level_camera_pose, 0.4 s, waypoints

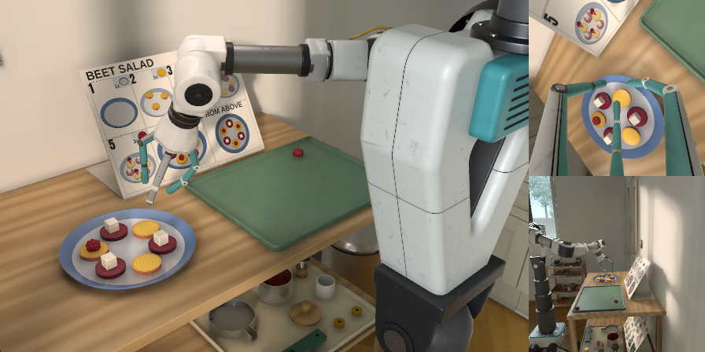R -208 597 996, -35 90 26, 72 44 -54, 47, tips 0 -29 200, 26 15 200, -26 15 199. Base. Camera 686, 1 49 87, 100 -2 0
R448649499465590526572544446047t500500500i500500500m500500500 B500500500

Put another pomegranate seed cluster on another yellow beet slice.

R478649528472590534557544430047i500501500
